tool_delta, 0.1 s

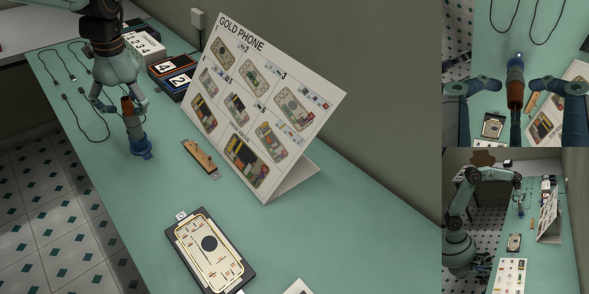R -216 419 493, 0 100 -1, 92 0 40, 48, tips 0 -32 133, 28 16 133, -28 16 133. Base. Camera 561, 1 75 66, 100 -1 0

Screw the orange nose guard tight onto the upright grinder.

R500500464500500500499t500500500i500500500m500500500 B500500500
